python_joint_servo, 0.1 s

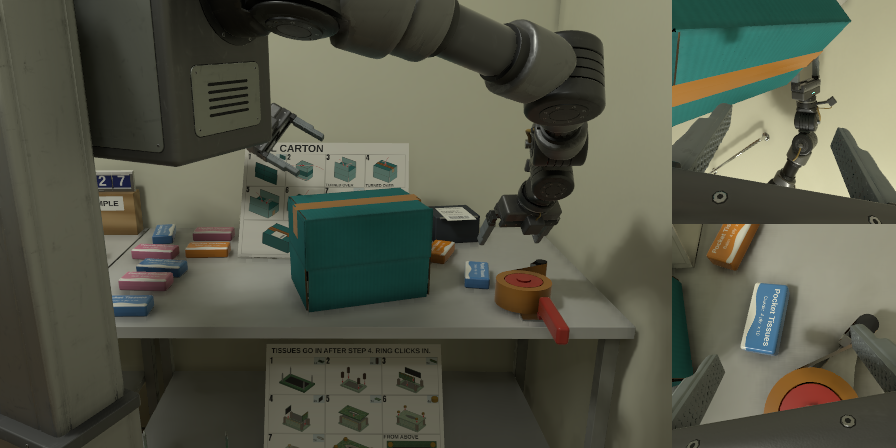R joints 70 40 -103 54 -23 15 -104, 706 -366 125, 49 39 -78, 60 -80 -3, 110. L joints 75 36 -97 89 -18 19 16, 590 48 288, 14 -88 -45, 70 -24 68, 87. Torso joints 873. Base. Camera -488 -594 517, 84 45 -30, 47 -88 -1
right.servo_j([1.216, 0.700, -1.799, 0.950, -0.393, 0.264, -1.811])
right.gripper.move(0.110)
left.servo_j([1.311, 0.627, -1.695, 1.560, -0.310, 0.337, 0.283])
left.gripper.move(0.087)
torso.move(0.873)
base.move(0.000, 0.000, 0.000)

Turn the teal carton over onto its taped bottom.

right.servo_j([1.216, 0.698, -1.799, 0.949, -0.393, 0.264, -1.810])
left.servo_j([1.312, 0.629, -1.695, 1.562, -0.310, 0.336, 0.283])
base.move(0.006, 0.000, 0.060)
